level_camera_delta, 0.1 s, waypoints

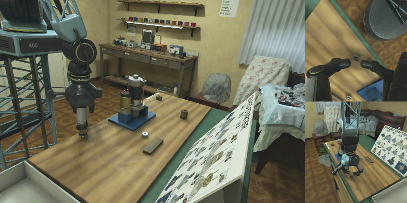R -216 372 588, 0 100 -1, -30 1 96, 25, tips 0 -26 157, 30 124 158, 0 22 159, -30 124 157. Base. Camera 426, 4 38 92, 100 -10 0

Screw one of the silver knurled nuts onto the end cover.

R500510500500500500499t500500501i500501499m500502501r500501499 B500500500
